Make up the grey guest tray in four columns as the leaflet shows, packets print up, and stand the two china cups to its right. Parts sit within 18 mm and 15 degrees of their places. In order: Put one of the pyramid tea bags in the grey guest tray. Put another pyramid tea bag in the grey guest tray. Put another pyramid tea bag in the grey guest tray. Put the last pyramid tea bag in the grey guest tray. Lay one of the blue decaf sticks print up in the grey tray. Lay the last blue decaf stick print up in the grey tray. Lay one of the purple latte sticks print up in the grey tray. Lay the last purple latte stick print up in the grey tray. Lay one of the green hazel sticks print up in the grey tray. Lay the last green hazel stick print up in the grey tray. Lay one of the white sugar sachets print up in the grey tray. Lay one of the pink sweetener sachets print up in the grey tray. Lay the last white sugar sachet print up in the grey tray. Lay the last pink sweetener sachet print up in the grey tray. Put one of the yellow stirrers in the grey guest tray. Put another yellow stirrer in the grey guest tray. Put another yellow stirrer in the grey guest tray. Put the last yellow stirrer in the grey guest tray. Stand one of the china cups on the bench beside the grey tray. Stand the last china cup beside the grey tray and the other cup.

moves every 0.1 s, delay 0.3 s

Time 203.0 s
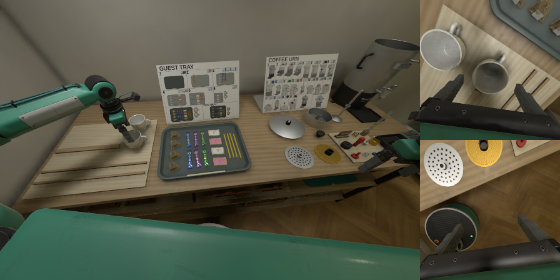C550 R637599300500600500600500490110e665551212 L414617359500600500544500410104e353560288

L500518499
L500511500501500500471
L500505500
hold
L499499499
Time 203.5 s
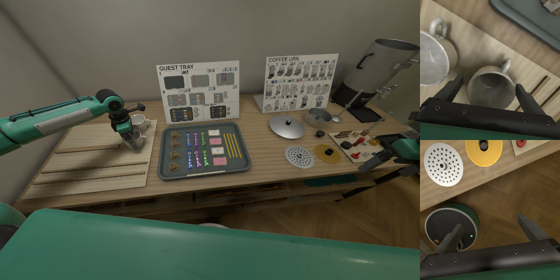C550 R637599300500600500600500490110e665551212 L414630360500600499542500409104e354564289

hold
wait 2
L500498499500500500490
L500496499
L501489500
L504483500e501494503
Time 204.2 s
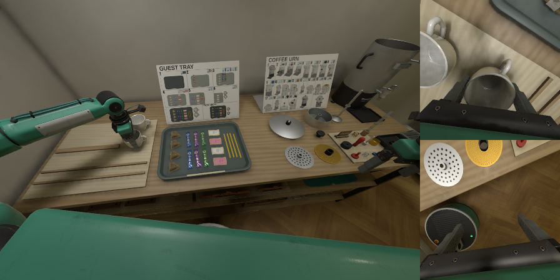C550 R637599300500600500600500490110e665551212 L414631360500600500542500409081e354564289

L514480500e505493510
L524481502
L531485503
L533489503
L528492503
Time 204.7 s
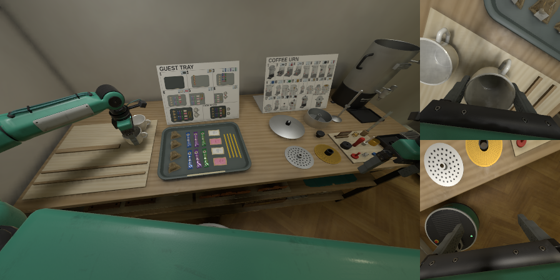C550 R637599300500600500600500490110e665551212 L418624360500600500542500409081e354563291

L522494502
L513497501
hold
hold
hold
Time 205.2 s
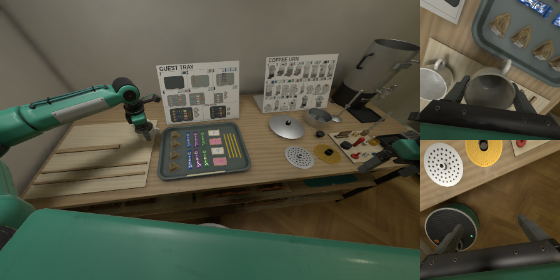C550 R637599300500600500600500490110e664551211 L433620362500600500542500409081e361563301

L511498500
L524497502
L535497503e521501525
L543497504e527500530
L548497505e531501532
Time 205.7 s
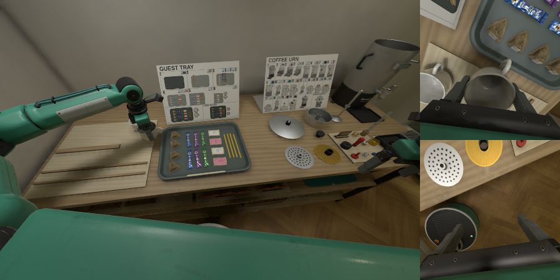C550 R637599300500600500600500490110e665551212 L437620362500600500542500409081e363564303

L549498505500499499500
L550499505
L551499505
L551499505
L551499505e544500526
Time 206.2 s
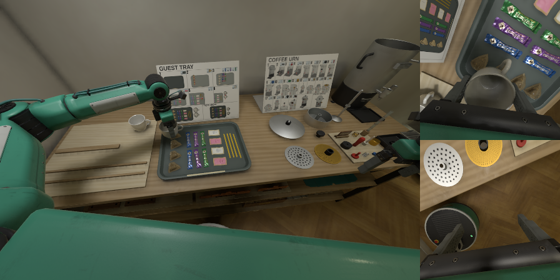C550 R637599300500600500600500490110e664551211 L461619365500600500542500409081e377564318

L550499505501499500500
L549498505
L550498505
L550499505
L550499505e548499513
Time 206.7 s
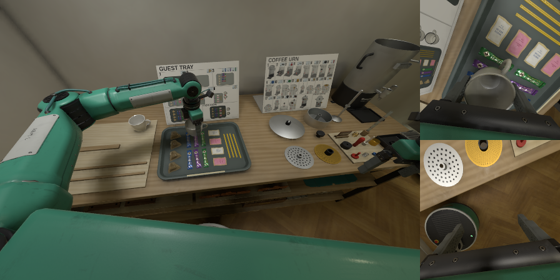C550 R637599300500600500600500490110e664551211 L490619368500600500543500410081e400566333

L550499505e551498511
L549498505500499499500e551499508
L550499505e552499505
L550500505
L549501505
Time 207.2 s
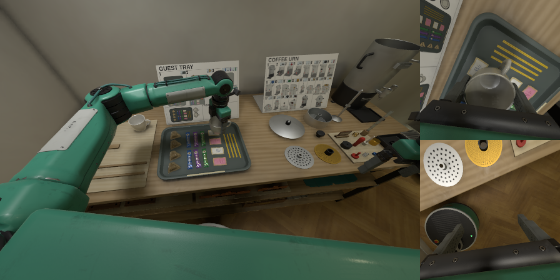C550 R637599300500600500600500490110e664551211 L518619370500600499543500410081e426566340

L550504505501499500500
L548507505
L544511505
L538515504
L523519503e532506489
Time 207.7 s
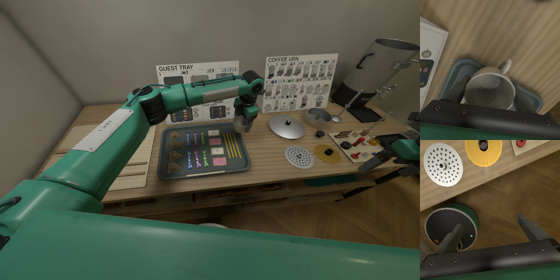C550 R637599300500600500600500490110e664551211 L546621373499600499545499411081e456566341

L510520501
L501516501
L498510500
hold
L499500499
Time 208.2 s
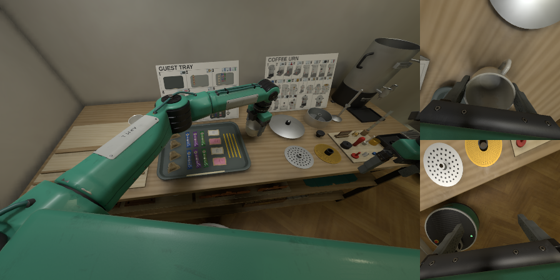C550 R637599300500600500600500490110e664551211 L561630375500600499545500411081e476569335

hold
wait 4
L498497499
hold
hold
hold
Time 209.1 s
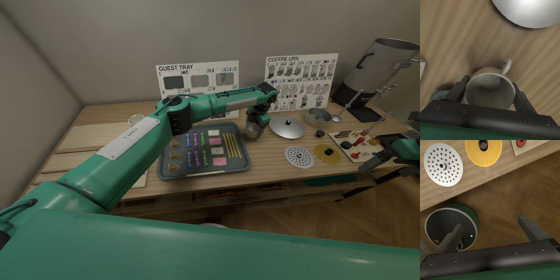C550 R637599300500600500600500490110e664551211 L560633375500600500545500411081e476571335

L499499499500500500516
hold
hold
hold
L499498499
L499496499
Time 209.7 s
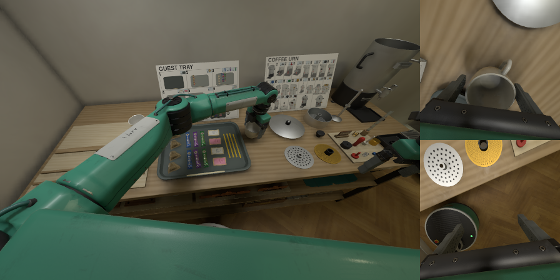C550 R637599300500600500600500490110e664551211 L560632375500600499545500411097e476571335

L499489499
L499480499
L493473499
L483468500
L469470502e469484511
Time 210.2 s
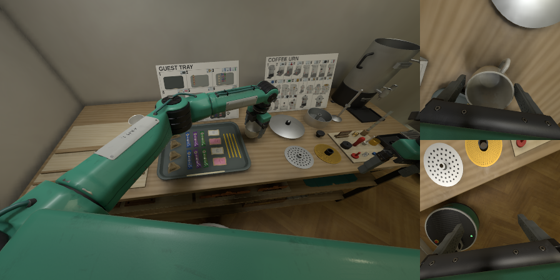C550 R637599300500600500600500490110e664551211 L560630375500600500545500411097e476570335

L456478503
L448486503
L446491503500501500500
L446495503500501500508
L445497503e451499501
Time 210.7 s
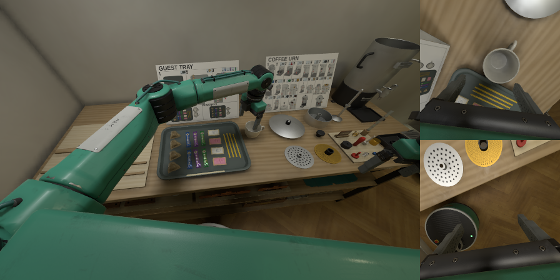C550 R637599300500600500600500490110e664551211 L548616376500600500545500411097e461563340

L445499503e452499498
L445500503e452500495
L445500503
L445499504
L445499503499501500500
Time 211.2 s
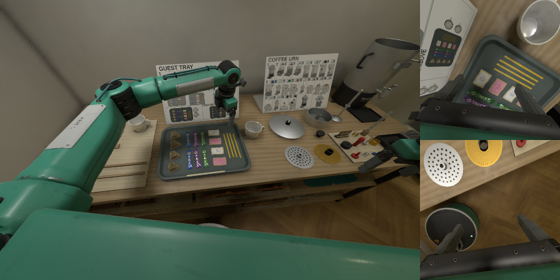C550 R637599300500600500600500490110e664551211 L519613379500600501544501410105e432563342

L445500503
L446500503e460498485
L447499503e463497484
L445498504e463497482
L446499503
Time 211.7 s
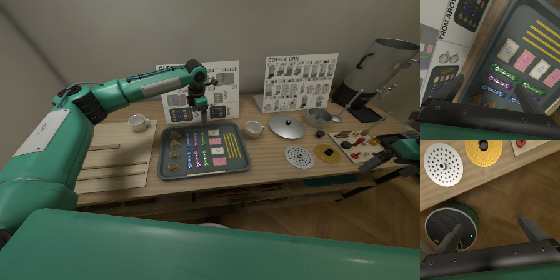C550 R637599300500600500600500490110e664551211 L489614381500600500543500410105e407564336

L446499503
L446499503500501500500
L446500504
L445500504e474498479
L445500503e475495479
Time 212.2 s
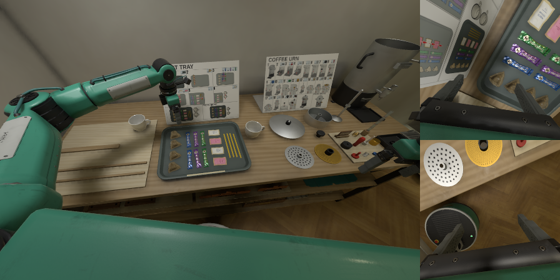C550 R637599300500600500600500490110e664551211 L460613384500600500543500410105e386562325

Re500499502 L446501503
L448502503500501501500
L451502503
L459504502
L470504501
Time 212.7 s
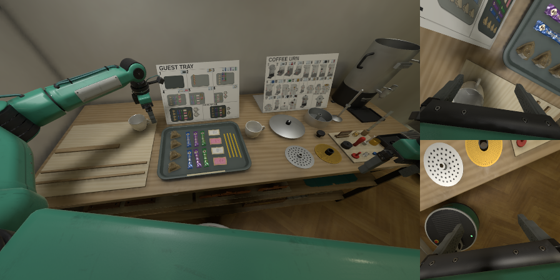C550 R637599300500600500600500490110e664551211 L430614386501600500542500409105e371561313

L481504500
L492502500
hold
hold
hold
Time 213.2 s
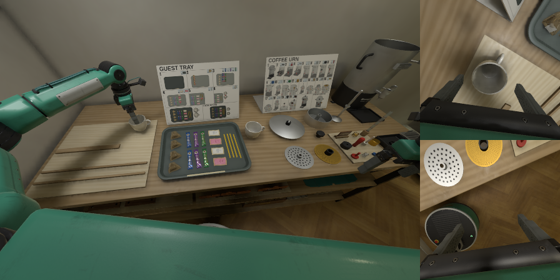C550 R637599300500600500600500490110e665551211 L411617388500600500542500409105e365562306

hold
hold
L500500499
L501500499
hold
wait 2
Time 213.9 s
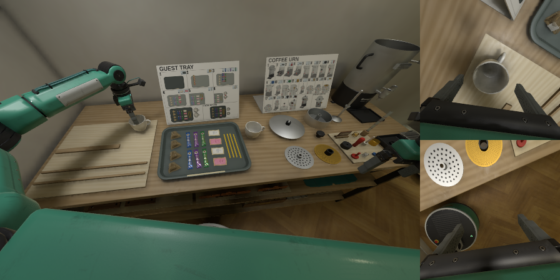C550 R637599300500600500600500490110e664551211 L410617388500600500542500409105e365562306

L500511500
L501523500
L501527499
L500525499
L500519499
L500511499500500500470
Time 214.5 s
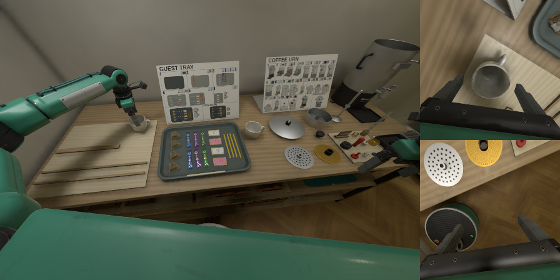C550 R637599300500600500600500490110e664551211 L411622388500600500542500409105e365564307

L500504499
hold
hold
hold
hold
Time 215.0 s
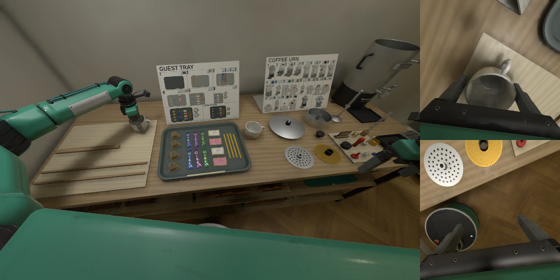C550 R637599300500600500600500490110e664551211 L411631388500600499542500409081e366567307

L499499500501500500490
L499498500
L500496499
L501489499
L504483498
L513480496
L523481493e505494507
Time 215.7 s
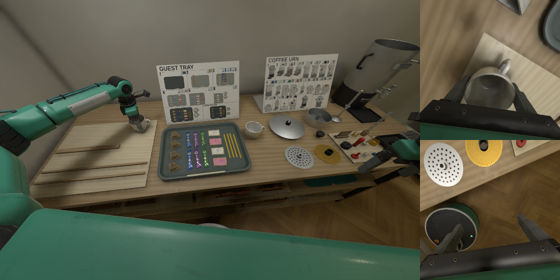C550 R637599300500600500600500490110e665551211 L411631388500600500542500409081e366567306

L530485492e507494509
L532489491e509496511
L528492492499500499500
L522495493
L512497496
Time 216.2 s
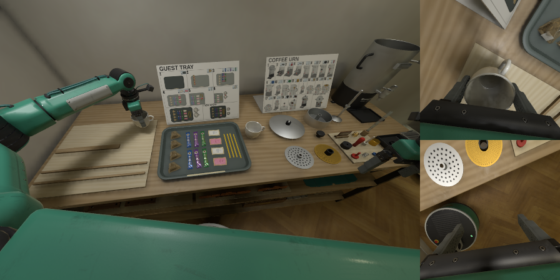C550 R637599300500600500600500490110e664551211 L420622386499600500542501409081e367564308

hold
hold
L512497496
L526496493
L538497490
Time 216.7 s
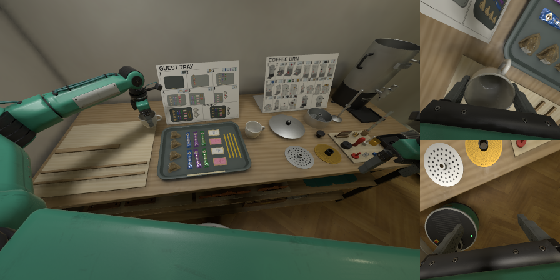C550 R637599300500600500600500490110e664551211 L430619383500600499542499409081e370563311

L544498488
L550498486e523501520
L552498486500499500500e527500522
L552498486e528503521
L553499485e530502521
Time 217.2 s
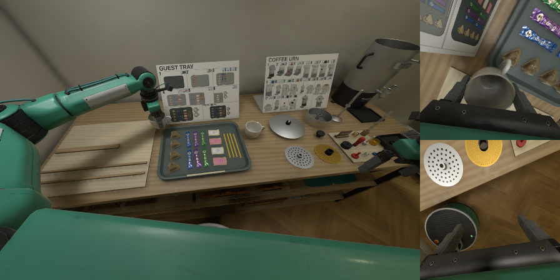C550 R637599300500600500600500490110e664551211 L445619379500600500542500409081e375564317

L553499485
L552499486
L552499486
L552499486500499499500
L553499486e542501517
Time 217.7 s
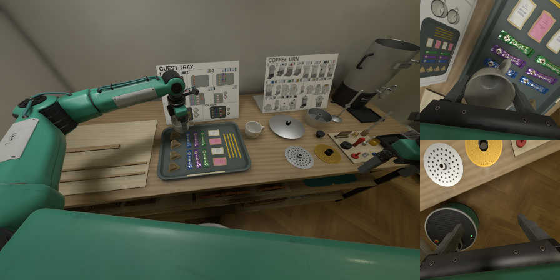C550 R637599300500600500600500490110e664551211 L474619371499600500543500410081e391565328

L551499486
L551498486
L552498486
L551499486501499500500
L552499486e550499506
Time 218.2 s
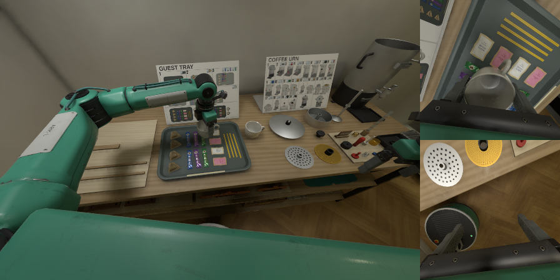C550 R637599300500600500600500490110e664551211 L503619364500600499543499410081e414567338

L553499486e550499503
L553500485e550501500
L552503485e551503497
L551506486e551504494
L548510487e547505491
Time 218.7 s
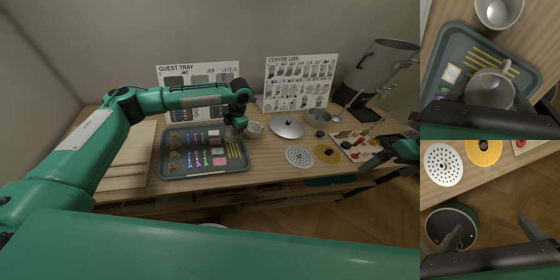C550 R637599300500600500600500490110e664551211 L533619356499600500544500410081e440567341

L543515488500499499500e544505490
L529519492e531509491
L513521496
L503518498
L500511499
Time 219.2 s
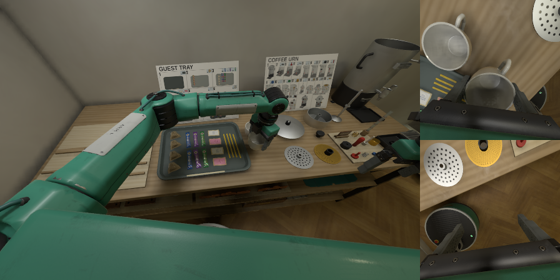C550 R637599300500600500600500490110e664551211 L560624349500600499545500411081e467569338

L499505499
hold
hold
hold
hold
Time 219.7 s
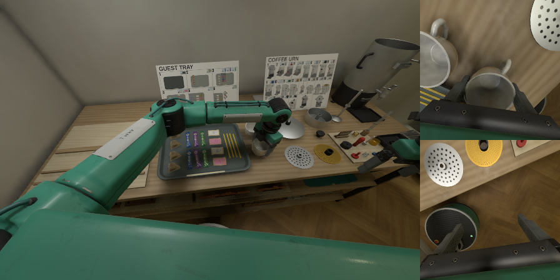C550 R637599300500600500600500490110e664551211 L564633348500600499545499411081e471574336

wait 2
L498498499
hold
L499498500
hold
L499499499501500500516
hold
L499499499500500500500
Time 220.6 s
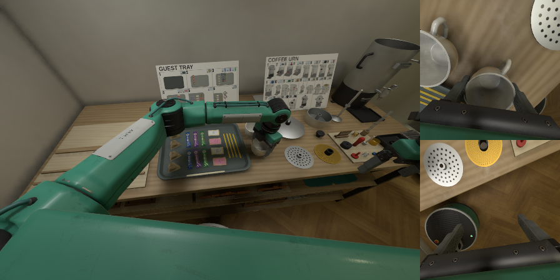C550 R637599300500600500600500490110e664551211 L563632348500600499545499411081e470574336

hold
hold
L499497499
L499493499
L499485500
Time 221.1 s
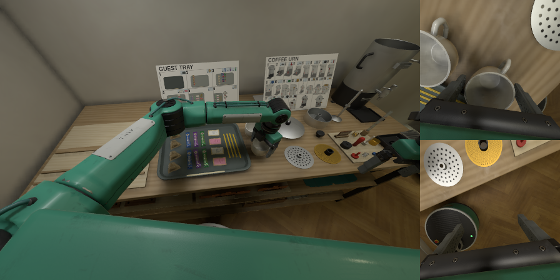C550 R637599300500600500600500490110e664551211 L563632348500600500545500411097e470574336

L499476499
L499465499
L497458499
L490453497e493474505
L482453496
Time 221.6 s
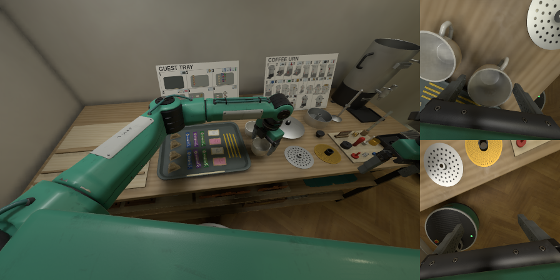C550 R637599300500600500600500490110e664551211 L563626348500600500545500411097e470571337

L472458494
L465466491
L460477490
L459488490
L465496492
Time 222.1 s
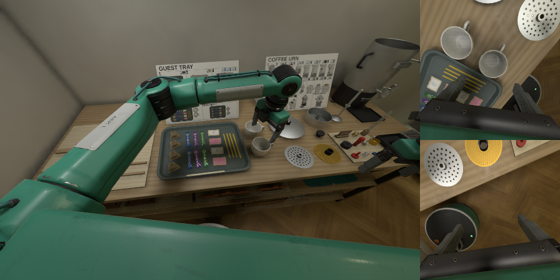C550 R637599300500600500600500490110e664551211 L556603346500600500545500411097e463559340

L474500494
L487501496
L495500498
hold
L499499499
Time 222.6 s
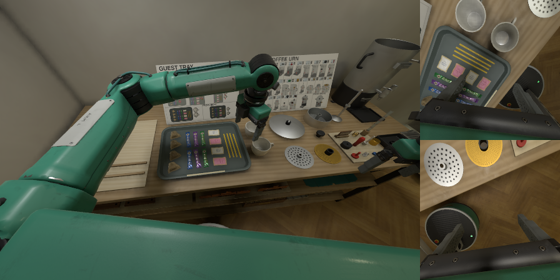C550 R637599300500600500600500490110e664551211 L538596342500600500545500411097e445558342

hold
hold
hold
hold
hold
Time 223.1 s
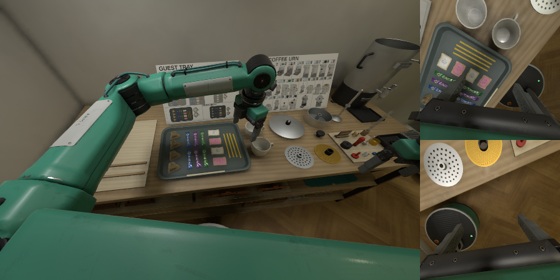C550 R637599300500600500600500490110e664551211 L537596342500600500545500411097e445558342

hold
hold
hold
hold
hold
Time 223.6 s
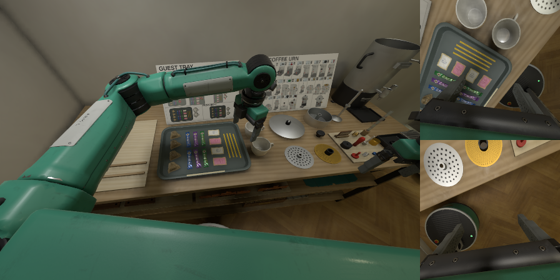C550 R637599300500600500600500490110e664551211 L537596342500600500545500411097e445558342

done
